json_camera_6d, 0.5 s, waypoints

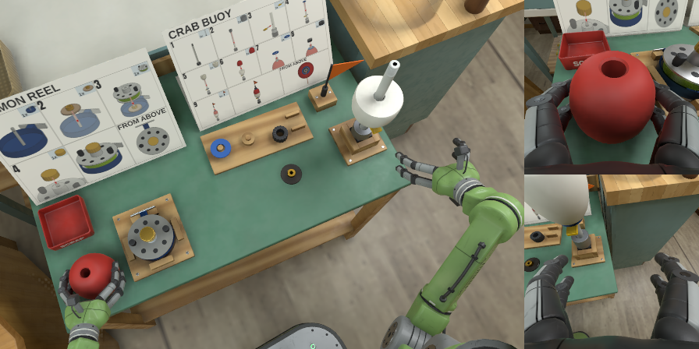R 388 -43 1055, -19 -49 85, 97 -24 8, 124, tips 18 -70 146, 18 70 146, -18 70 146, -18 -70 147. L -409 246 1103, -15 -64 75, 98 -17 5, 96, tips 18 57 148, 18 -55 147, -18 -59 147, -18 59 147. Camera 1157, 0 -32 -95
{"right": {"position": [0.388, -0.043, 1.055], "rotation": [-0.162, -0.837, -0.522, 0.969, -0.236, 0.078], "gripper": 0.124, "thumb": [0.018, -0.070, 0.146], "index": [0.018, 0.070, 0.146], "middle": [-0.018, 0.070, 0.146], "ring": [-0.018, -0.070, 0.147]}, "left": {"position": [-0.409, 0.246, 1.103], "rotation": [-0.092, -0.747, -0.658, 0.984, -0.168, 0.054], "gripper": 0.096, "thumb": [0.018, 0.057, 0.148], "index": [0.018, -0.055, 0.147], "middle": [-0.018, -0.059, 0.147], "ring": [-0.018, 0.059, 0.147]}}

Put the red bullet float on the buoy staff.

{"right": {"position": [0.388, -0.043, 1.055], "rotation": [-0.162, -0.837, -0.522, 0.969, -0.236, 0.078], "gripper": 0.124, "thumb": [0.018, -0.070, 0.146], "index": [0.018, 0.071, 0.146], "middle": [-0.018, 0.070, 0.146], "ring": [-0.018, -0.070, 0.147]}, "left": {"position": [-0.408, 0.237, 1.076], "rotation": [-0.091, -0.747, -0.658, 0.984, -0.168, 0.054], "gripper": 0.079, "thumb": [0.018, 0.024, 0.146], "index": [0.018, -0.001, 0.137], "middle": [-0.018, -0.002, 0.137], "ring": [-0.018, 0.002, 0.136]}}
